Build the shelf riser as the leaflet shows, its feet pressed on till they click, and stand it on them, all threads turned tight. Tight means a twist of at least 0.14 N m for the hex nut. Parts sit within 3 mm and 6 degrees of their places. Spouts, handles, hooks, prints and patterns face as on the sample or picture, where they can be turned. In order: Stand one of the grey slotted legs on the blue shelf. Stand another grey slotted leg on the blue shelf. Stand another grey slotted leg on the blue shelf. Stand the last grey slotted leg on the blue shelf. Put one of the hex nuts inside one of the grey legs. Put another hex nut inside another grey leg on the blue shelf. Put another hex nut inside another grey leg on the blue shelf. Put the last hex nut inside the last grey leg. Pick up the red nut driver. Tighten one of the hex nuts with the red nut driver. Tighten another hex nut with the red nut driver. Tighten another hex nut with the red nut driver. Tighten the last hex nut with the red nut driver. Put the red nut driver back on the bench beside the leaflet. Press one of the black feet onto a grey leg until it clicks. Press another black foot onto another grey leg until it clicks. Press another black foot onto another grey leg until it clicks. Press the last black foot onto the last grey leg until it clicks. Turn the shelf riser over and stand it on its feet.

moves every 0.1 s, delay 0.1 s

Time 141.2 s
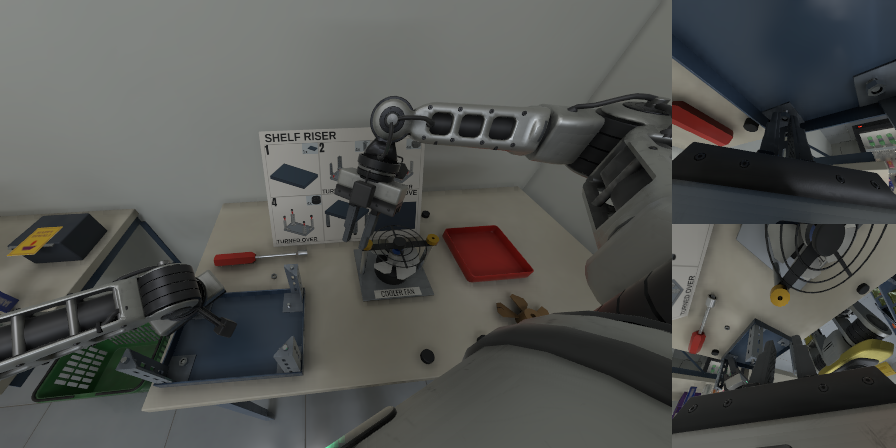C546 R508583318477591464585500447024e590533318 L425620303468590528435500424013e387553244 E474546

hold
hold
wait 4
L501497499
L502493497e498494501
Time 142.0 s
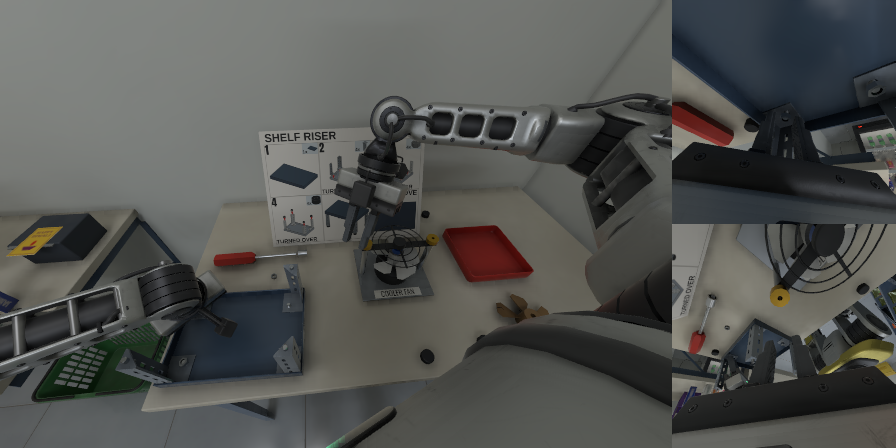C546 R508583318477591464585500447024e590533318 L425620303468590528435500424024e387553244 E474546

L506487495500501500500
L509483495499502500500
L512485498498505499500
L514490501498510499500
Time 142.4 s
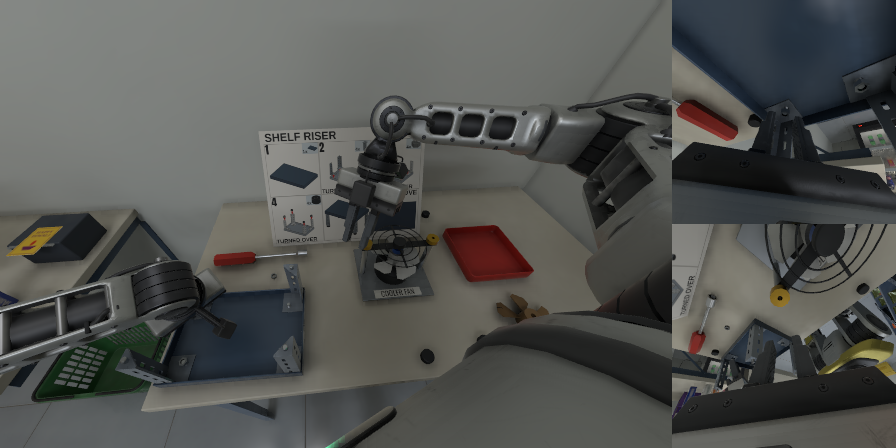C546 R508583318477591464585500447024e590532318 L429613301469591528432499427024e387550246 E474546

L514495506497514499500
L514499509496516498500
L513500511497517498500
L513500511498518498500e503494506
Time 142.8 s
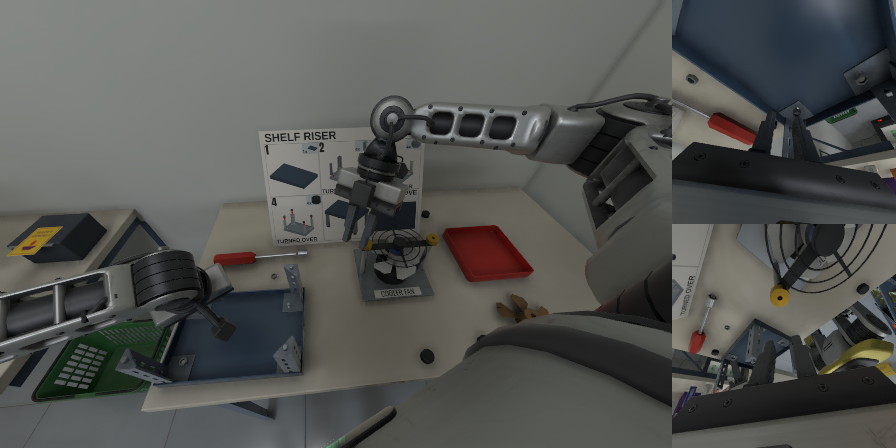C546 R508583318477591464585500447024e590532318 L434612304477593529418498442024e388548248 E474546

L513500511498518498500e503492507
L514500511498518499506e503495507
L514500511498518499500
L513500511499518498500
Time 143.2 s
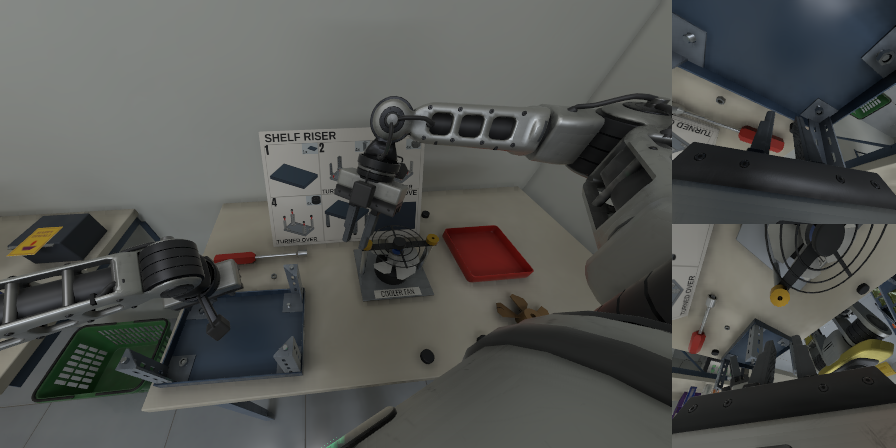C546 R508583318478591464585500447024e590532318 L441612309489594531404498471030e390546251 E474546

L513500511500517498500
L513500510500517499500
L513500511500518499500
L514500511500518499500
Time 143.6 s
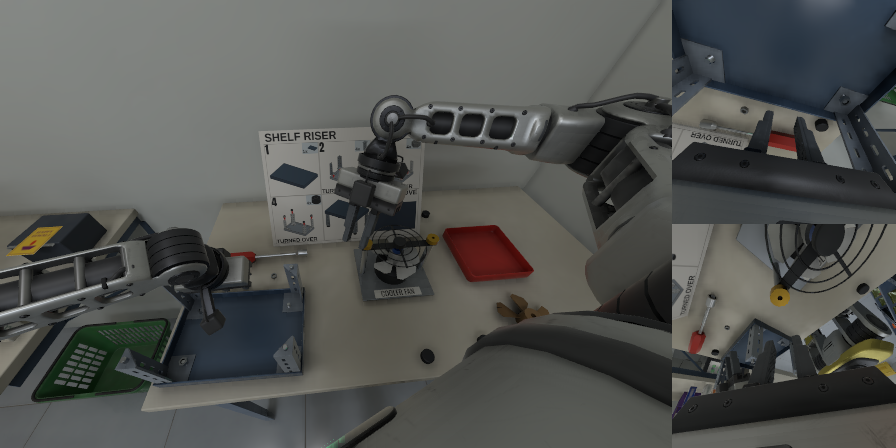C546 R508583318477591464585500447024e590532318 L447612314500595532400501497030e391545253 E474546

L514499511501518499500
L513499510502518499500
L513499510502518499500e503495505
L513500511503518499500
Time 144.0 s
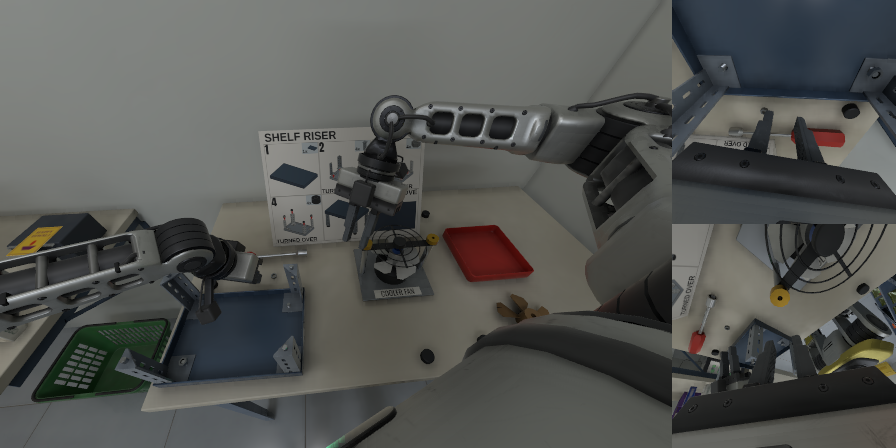C546 R508583318477591464585500447024e590532318 L452612318509594533402502522030e393544256 E474546

L514500511503517499500
L513500510503517499500
L513499510504517499500
L512499509504515499500
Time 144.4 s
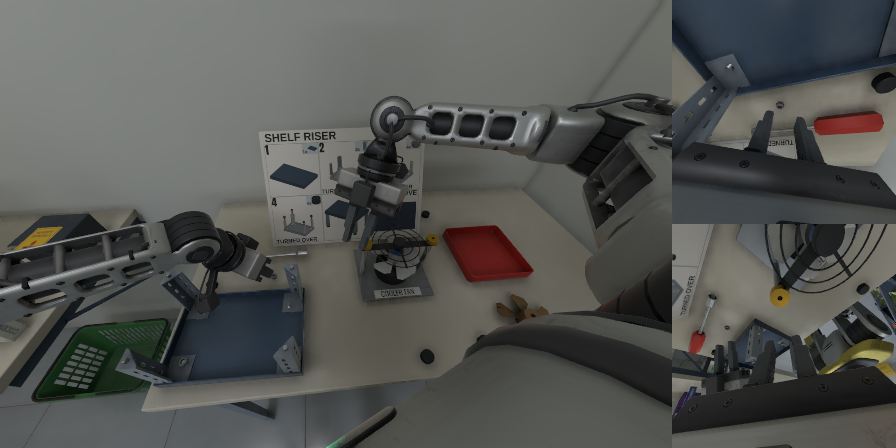C546 R508583318477591464585500447024e590533318 L458612323519592534412501547030e395545258 E474546

L509499507503511499500
L505500504502507499500
L502500502501504500500
hold
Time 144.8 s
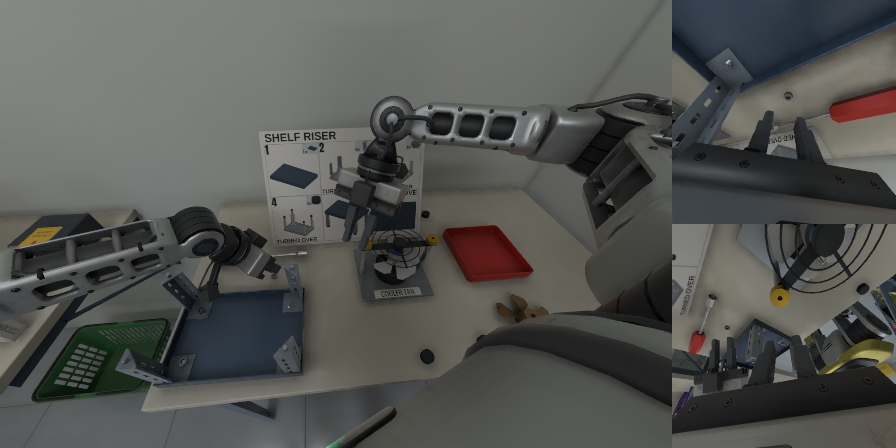C546 R508583318477591464585500447024e590533318 L461612326525591534420500560030e396545259 E474546

hold
L500500500
hold
L500503500500502500500
L500507500500505500500
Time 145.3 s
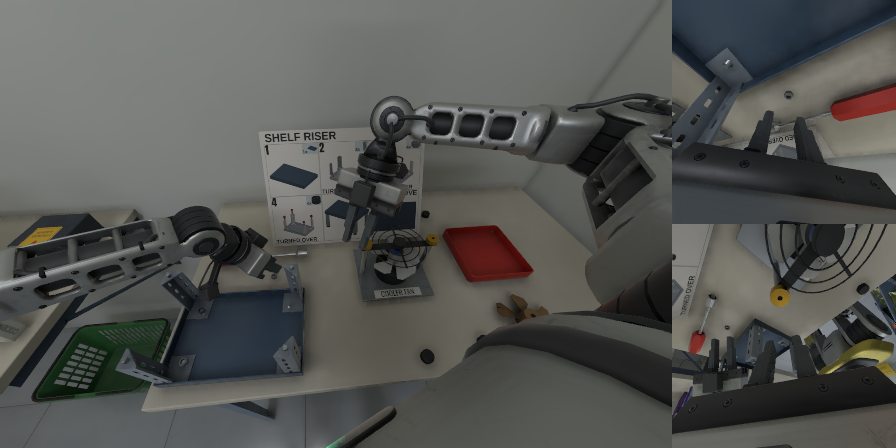C546 R508583318477591464585500447024e590533318 L461613326526591533422500562030e396545259 E474546

L500513500500509500500
L500517500500513500500
L500518500500513500500
L500517500500510500500
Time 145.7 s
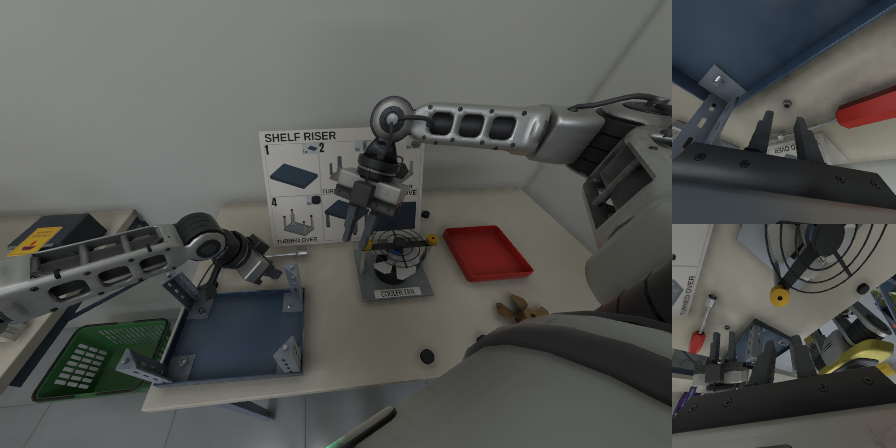C546 R508583318477591464585500447024e590533318 L462620326531591528434500575030e398549259 E474546

L500513500500506500500
L500508500e502501502
L500504500
L500501500
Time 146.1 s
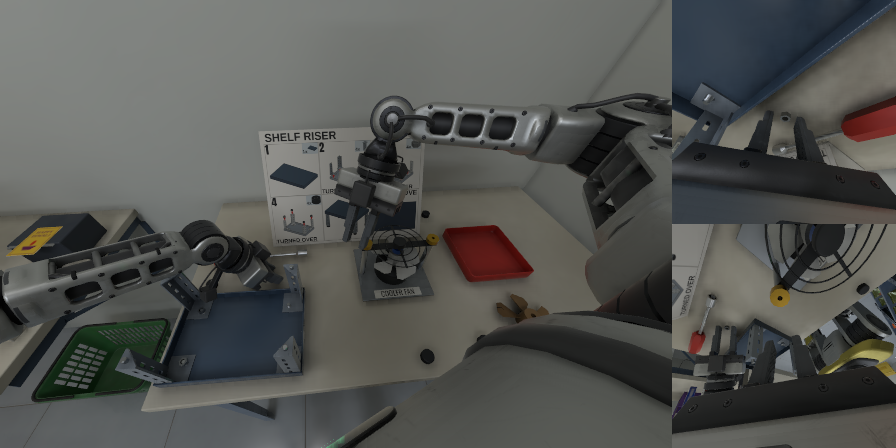C546 R508583318477591464585500447024e590532318 L461623326532591527437500577030e398550260 E474546

L500501500500500500470
hold
hold
hold
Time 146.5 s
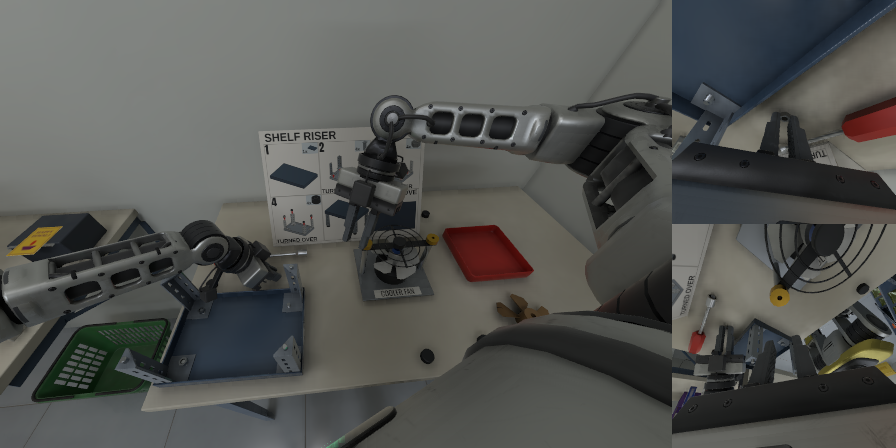C546 R508583318477591464585500447024e590532318 L462623326533591527437500577012e398550260 E474546

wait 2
L499497499
L499492497
L500483490500499500500
L501476482499497500500
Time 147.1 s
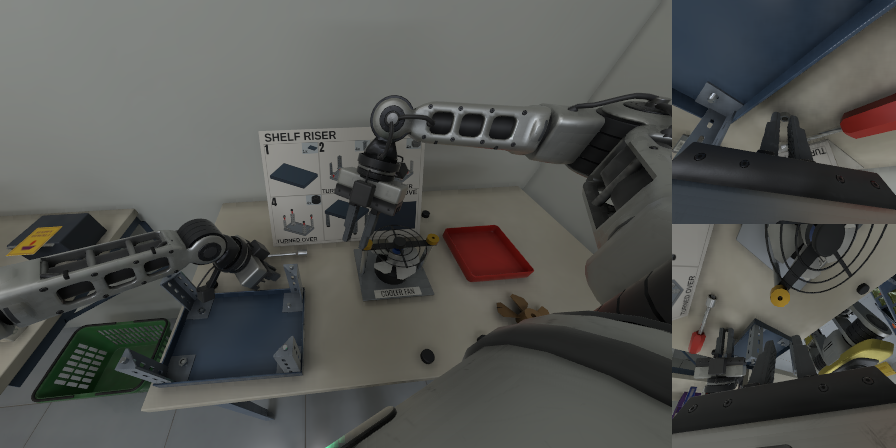C546 R508583318477591464585500447024e590532318 L461617322532591527436500577012e396548258 E474546

L502472472500496500500
L503471464500496500500
L508476461499495500500
L513484464499495500500
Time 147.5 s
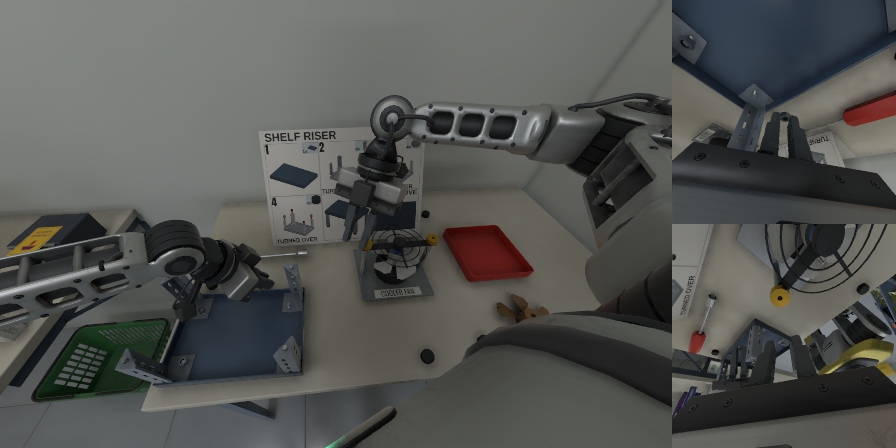C546 R508583318477591464585500447024e590532318 L464606307530591529430500572012e389542252 E474546

L518499475500495500500e501502501
L521512488500495500500e510510510
L519520501500496499500e515515513
L514523510500497499500
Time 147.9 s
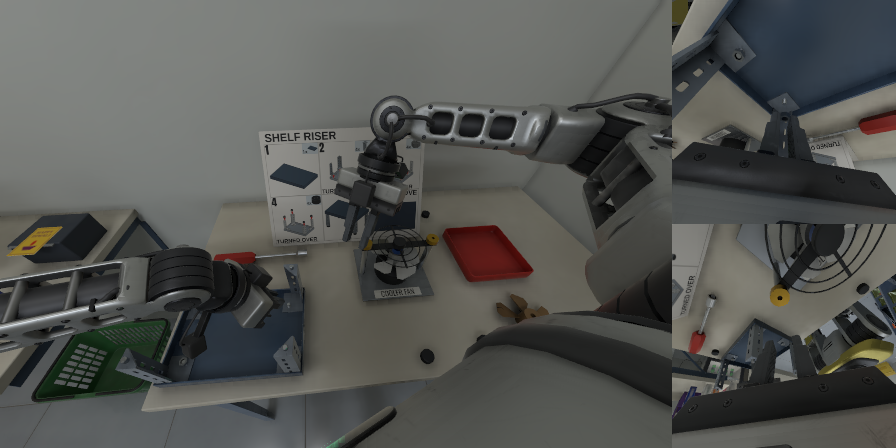C546 R508583318477591464585500447024e590533318 L472612303528591532426500567012e392546255 E474546

L509518511500498500500
L504510508
L501504504500499500500
hold
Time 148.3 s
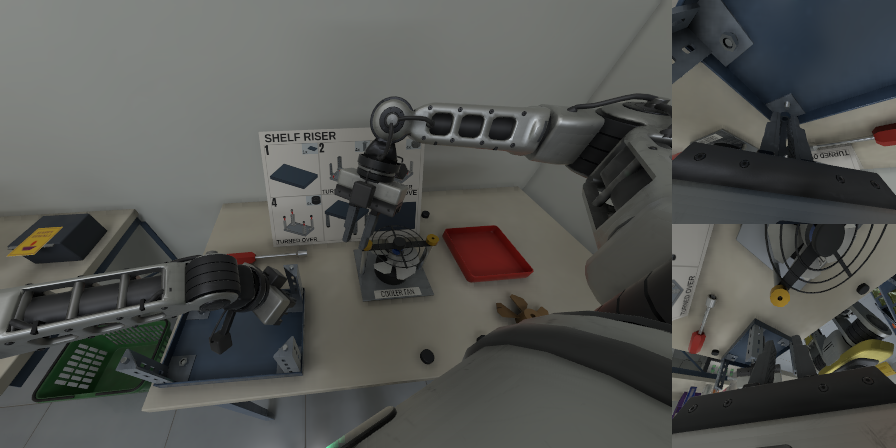C546 R508583318477591464585500447024e590533318 L474616306528591532424500565012e396549257 E474546

hold
L500501501
L500504501
L500506500
L500507500
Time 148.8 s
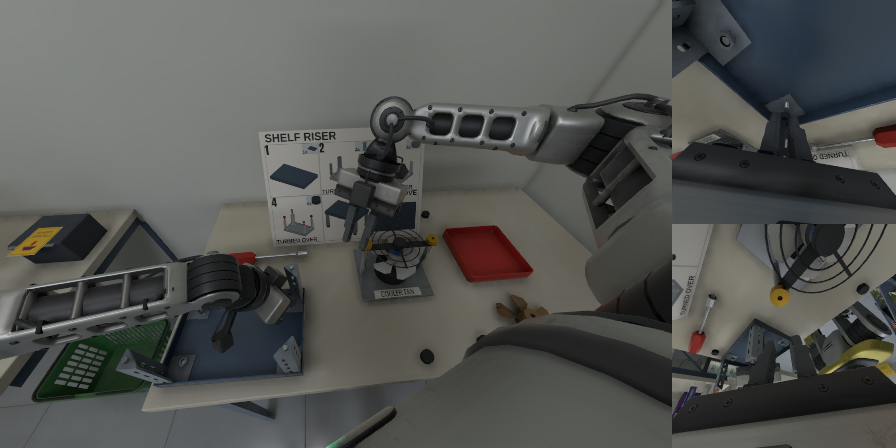C546 R508583318477591464585500447024e590533318 L474617307528591532424500565012e396550257 E474546

L500506500
L500505500
L499504500
L500503500
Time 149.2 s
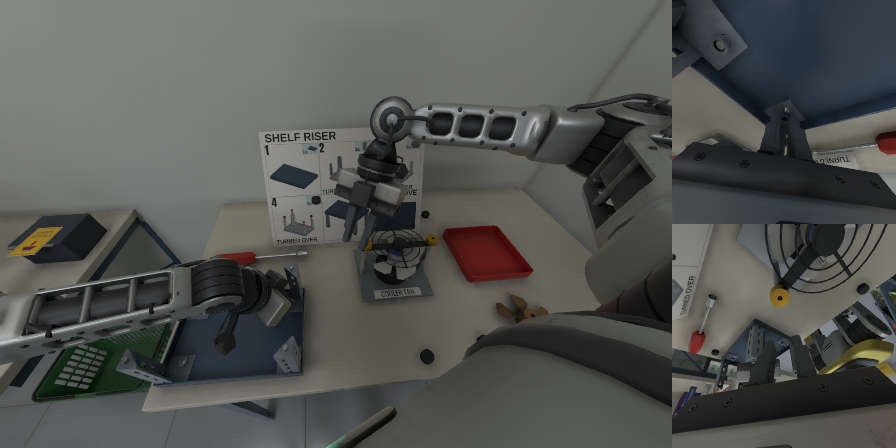C546 R508583318477591464585500447024e590533318 L474620307528591532424500565012e397552257 E474546

hold
L500500500
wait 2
L500500500500500500512
hold
